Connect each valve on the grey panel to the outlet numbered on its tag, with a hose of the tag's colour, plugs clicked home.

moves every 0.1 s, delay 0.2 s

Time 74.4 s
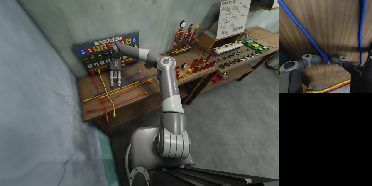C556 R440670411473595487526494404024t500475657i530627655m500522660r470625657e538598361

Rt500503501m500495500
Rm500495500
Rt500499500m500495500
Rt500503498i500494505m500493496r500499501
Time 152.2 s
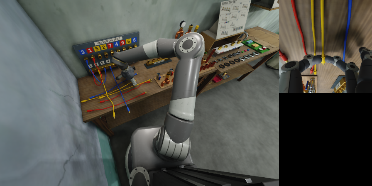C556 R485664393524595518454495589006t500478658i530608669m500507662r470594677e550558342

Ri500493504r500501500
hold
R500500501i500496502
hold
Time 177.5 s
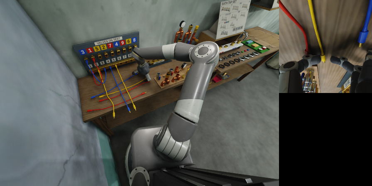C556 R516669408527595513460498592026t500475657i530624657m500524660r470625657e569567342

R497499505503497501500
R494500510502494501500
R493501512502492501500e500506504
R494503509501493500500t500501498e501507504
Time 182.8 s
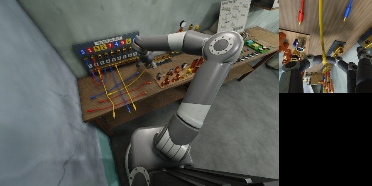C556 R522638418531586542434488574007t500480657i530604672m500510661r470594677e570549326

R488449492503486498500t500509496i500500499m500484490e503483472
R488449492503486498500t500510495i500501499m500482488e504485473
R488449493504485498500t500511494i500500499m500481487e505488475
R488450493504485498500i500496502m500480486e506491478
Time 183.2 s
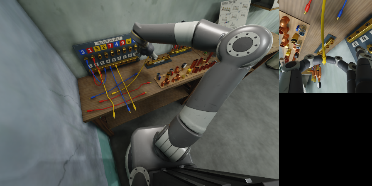C556 R516615415524582552419488557007t500480657i530601674m500510660r470594676e571540313

R488449493503486498500t500513494m500478486e507494481
R488449492503486499500i500495502e508497484
R488450492504485499500e509499486
R489450490504485499500e509500488
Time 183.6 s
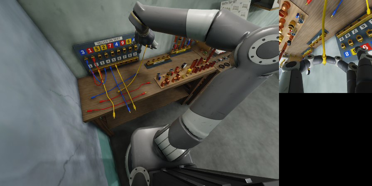C556 R511592412513578561408488536006t500480657i530599675m500510660r470594676e574536303

R489453487503486499500e510501490
R490458478502486500500
R490463468501485500500
R491471460501485500500
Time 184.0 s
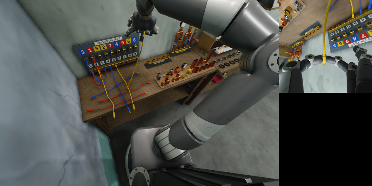C556 R505569407500575567402488513006t500481657i530595676m500510661r470594676e578536297

R490479456500485500500
R491490453499485500500
R490499450499485500500
R489504449499485500500e525519497
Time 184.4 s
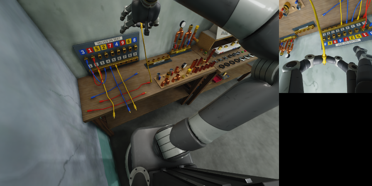C556 R500556390484573566401488490006t500481657i530595676m500510661r470594676e587539291

R489507450499485500500e523520501
R491516460499488500500
R493527471498491500500
R494540486
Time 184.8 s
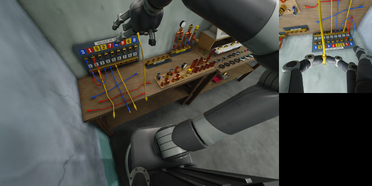C556 R495556368469573561406488467006t500481657i530595676m500510661r470594676e598547288

R496549498
R498553503499499500500
R498554504499499500500
R499554504
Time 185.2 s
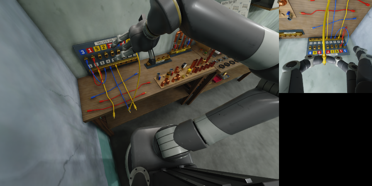C556 R493572360465574558409488460006t500481657i530595676m500510661r470594676e605555290

R498553503
R498553503499500500500e506513509
R498553504e504512511
R497551507498499500500e501509513
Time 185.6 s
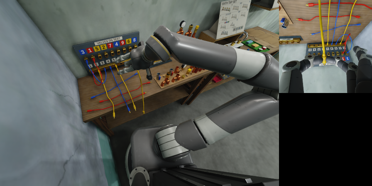C556 R492596362464574557409488459006t500481657i530595676m500510661r470594676e609561293

R495548511496499500500e496505518
R491544521493499500500e489503528
R486540530491499500500e484505537
R484536535490499500500e480508542
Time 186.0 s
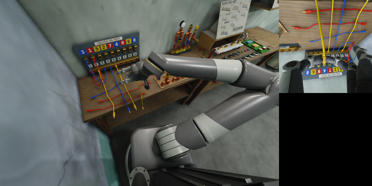C556 R490619366464576554410486459006t500481657i530595676m500510661r470594676e609565299

R483532537491499500500e478511543
R481529540492498500500e477514543
R480527542492498500500e475517542
R480526543492499500500e473519540
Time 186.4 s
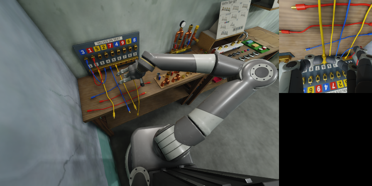C556 R483636380463583542411480460006t500481657i530595676m500510661r470594676e601569317

R480525544492499500500e472521538
R480520545491498500500e468523538
R479515546489497500500e464524536
R480511542488497501500e462522532
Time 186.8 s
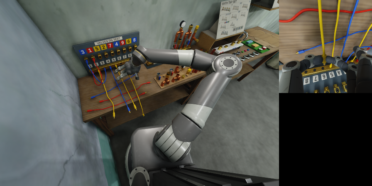C556 R474648398462588530412475460006t500481657i530595676m500510661r470594676e589577335

R482509537490498501500t500509496i500498501m500482489r500499501e464519526
R488508526495499500500t500507497m500485491e474513517
R493507515t500506497m500487492
R497503506t500505498m500488493
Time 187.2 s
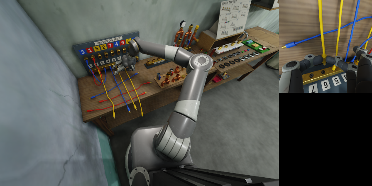C556 R466654416460591512414467461006t500481657i530595676m500510661r470594676e573587349

hold
Rr500501500
hold
hold
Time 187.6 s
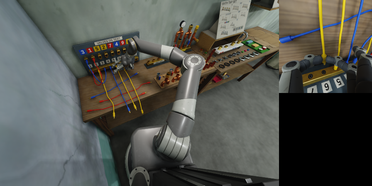C556 R464656420460591511414467461007t500480658i530594677m500510661r470593677e569589352

hold
hold
hold
hold
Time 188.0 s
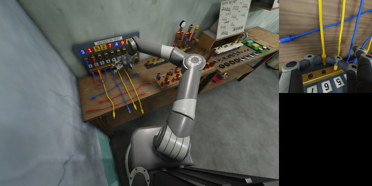C556 R464656420460591511414467461007t500480658i530594677m500510661r470595677e569589352

hold
hold
hold
hold
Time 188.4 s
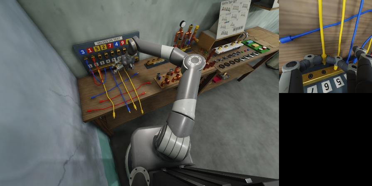C556 R464656420460591511414467461007t500480658i530594677m500510661r470595677e569589352

R496500508499502500500
R492500515498503499500
R489501520497503499500
R489500521498503499500
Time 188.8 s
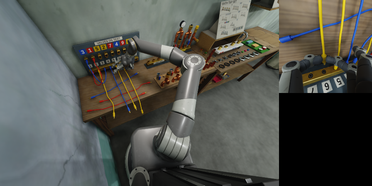C556 R463656421460591511413467463007t500480658i530594677m500510661r470595677e568589353

R491500519499503499500
R493500514
R495499511502501500500
R497499509503501501500
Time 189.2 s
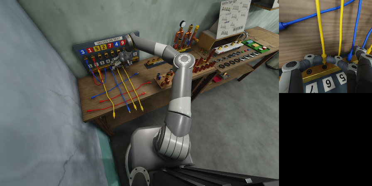C556 R459656430463592510411467468007t500480658i530594677m500510661r470595677e557590356

R497500507503501501500e500506502
R497500506503501501500e500505502
R497500506t500507497i500501500
R498499506t500508496m500486491
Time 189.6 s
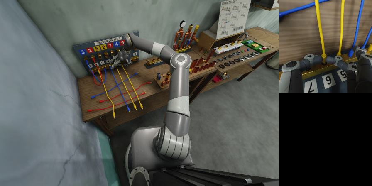C556 R457656434462592513411468468007t500480658i530594677m500510661r470595677e555591357

Rt500509495m500484489
Rt500511495m500482488
Rt500512494m500480487
Rt500513493m500478485
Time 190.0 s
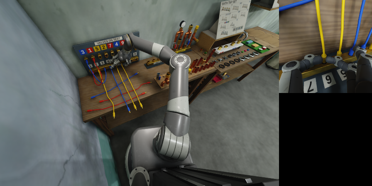C556 R456656435462591514411468468007t500480657i530595677m500510661r470595677e554592358

hold
R499499504502500501500
R498499506503501501500
R497499508505501502500
R497498510507502502500
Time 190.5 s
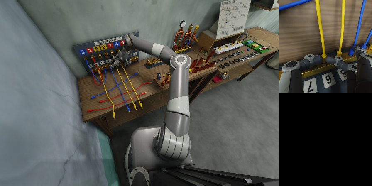C556 R456656436461591515411467468006t500480657i530595677m500510661r470595677e554592358

R497498510506502502500
R496497510504502502500
R496497510502503502500
hold
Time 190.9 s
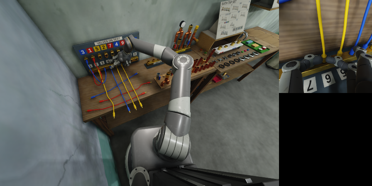C556 R455657437459589522412468466006t500480657i530595676m500510661r470594677e557592357

hold
R498498505t500512494i500502499m500480487r500503498
R500499500t500507497i500506497m500491493r500508496
R502501498500502503500t500501500i500516491m500504498r500518490
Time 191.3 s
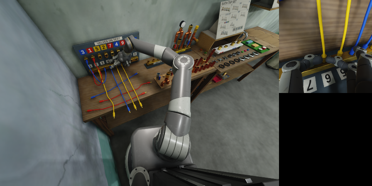C556 R455657437458588523412468465006t500480657i530596676m500510661r470594677e558593357

R503503496499500505500t500499500i500527482m500509499r500529482
R504505495498498506500m500509499r500524483
R503505494498497506500t500498501i500513489m500507500r500513490
R502503497499498504500t500498501m500502500r500505496
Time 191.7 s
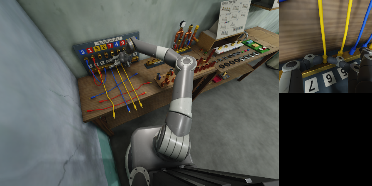C556 R456658435454586522414464464012t500480657i530616664m500516660r470617664e562594356

R501501499r500504496
Rt500499500
Ri500501500m500499500
Rt500505500m500496500r500503497
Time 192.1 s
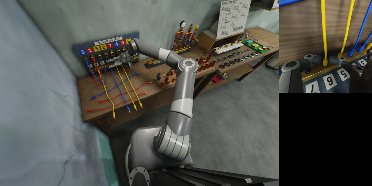C556 R457659434450584520417459463018t500479658i530624657m500520660r470622659e566597355

Rm500495500
hold
Rt500499500m500499500
Rt500503497i500498502m500493496r500502498
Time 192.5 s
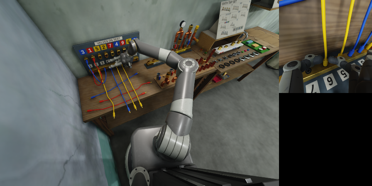C556 R457659434450584520417459463012t500482658i530625657m500517660r470621660e566597355

Rt500508495i500495505m500485492r500498501
Rt500512493i500491508m500480488r500494504
Ri500491507m500482490r500493505
Rt500512494i500492506m500481490r500495503
R500499501i500492506r500499501
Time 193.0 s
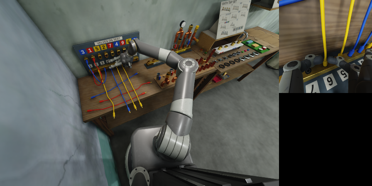C556 R457659434450584520417459463008t500483657i530620661m500514659r470615665e566597355

R499499503i500492505r500501499
R498499505i500492505m500481489
R497499508
R496498511i500494503r500496502
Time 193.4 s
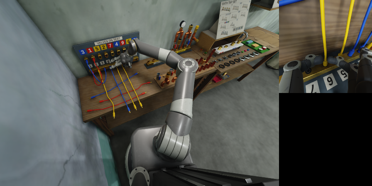C556 R457659435450584520417459463008t500483657i530610669m500514659r470607671e565597356

R496498513r500494503
R495498514i500495503r500494503e491506504
R495497515i500495502r500494503e490505504
Rr500494503
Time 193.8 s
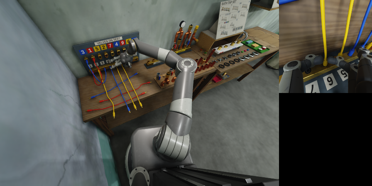C556 R456659436450584519417459463008t500483657i530602673m500514659r470605672e564598357

hold
Ri500497501r500496502
hold
R496497514t500509496i500499501m500486493
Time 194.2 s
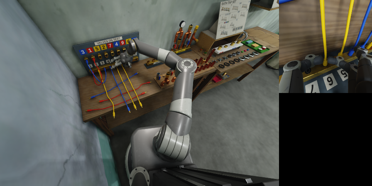C556 R456659436450584520417459463008t500483656i530597675m500514658r470598675e564599357

R498498508t500503499i500501500m500495498r500501500
R499499502t500499500m500500501r500501499
R499499501t500498500i500501499m500501500
Rt500497500m500502500
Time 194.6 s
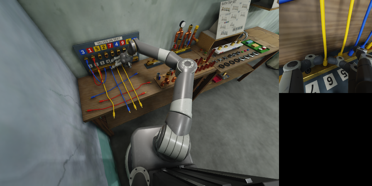C556 R456659435450584521417459463009t500483656i530596676m500515659r470596676e565598356

Rt500496500m500503499r500501500
hold
R500500500t500499500
Rt500499500i500511495m500502501r500510495
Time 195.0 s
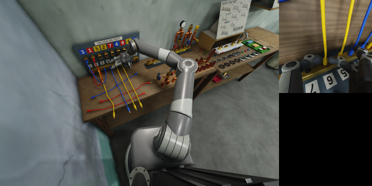C556 R457658435450584520417459463014t500479657i530596675m500517659r470597675e565598356

Ri500516491m500502501r500516490
Rt500499501i500516490m500502501r500516490
Rt500498501i500516489m500502501r500514490
R499499499i500512491r500512491
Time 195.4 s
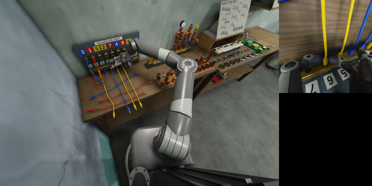C556 R457658435450584520417459463018t500478657i530606671m500520659r470606671e565598356

Ri500509493r500509493
hold
Ri500505496r500502498
Ri500502498r500502498
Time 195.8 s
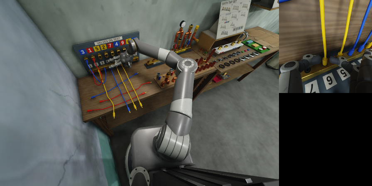C556 R456658435450584520417459463021t500476657i530621661m500521660r470622659e565598356

R501499497t500497500m500503500
R503498493i500502498r500503497
R507495488
R510490482501500500500
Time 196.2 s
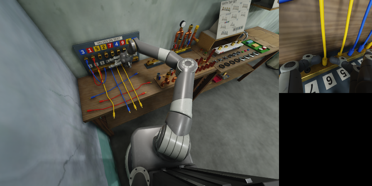C556 R456658434450584520417459463023t500476657i530622659m500522660r470622659e565598356

R514483476501500499500e521485488
R518475473501501497500e522479484
R518474472500505496500
R516479470499512496500
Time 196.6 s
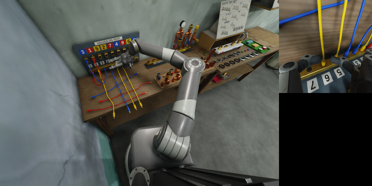C556 R461654427450584521416460462027t500473658i530622659m500524660r470622659e573593352

R512487470498519496500
R509494471497524497500e502468483
R508499472496527498500e497471486
R508500472495528498500e492470487
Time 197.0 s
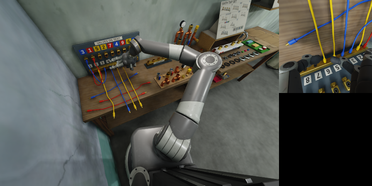C556 R468645414460587529409465478027t500473658i530623659m500524660r470622659e579578343

R508500471495529498500e488470487
R508500471496530499500r500504496e487473488
R508499471496530500500e486476490
R508499471495529500500e485479491
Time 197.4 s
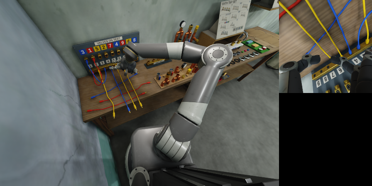C556 R472644402476590537408467520027t500473658i530623659m500524660r470622659e577566336

R508500471495529500500e485482492
R508501471495529501500e486484493
R508500471496529501500e487486495
R508500471496529501500e489489496
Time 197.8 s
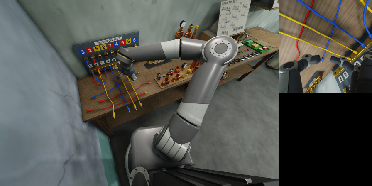C556 R476644389494592539427469561028t500473657i530623659m500524660r470622659e571556332

R508500471496529502500
R508500471496529503500
R508500471497530503500
R509500471497530503500e498497497
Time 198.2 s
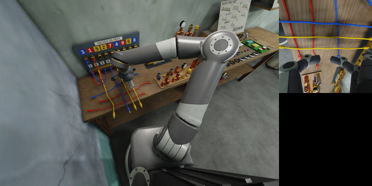C556 R480645376507594533462472588028t500473657i530623659m500524660r470622659e567551329

R508500471497529504500e502500498
R509501472498529504500e503499498
R509503472498529504500e504499498
R508506471499529504500e505502499
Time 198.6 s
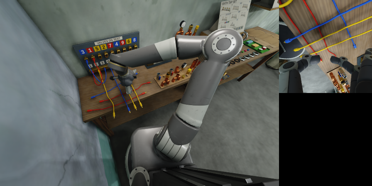C556 R484644362515596524507475596028t500473657i530623659m500524660r470622659e566549327

R508509471499529504500e506504500
R508511471500529504500e507505501
R508513471500529504500e507506502
R508514471501529504500e508506502
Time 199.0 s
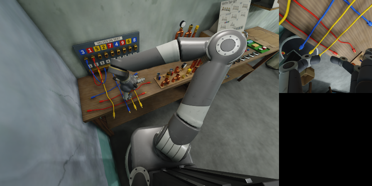C556 R487647349518597516550477583028t500473657i530623659m500524660r470622659e568549326

R508516474501527503500e506507504
R506520478501522503500
R504522485501515502500
R502520493500508501500
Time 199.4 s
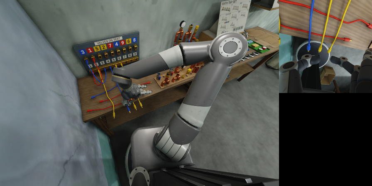C556 R491654337518598510582480554028t500473657i530623659m500524660r470622659e572552328

R500515498
hold
hold
hold
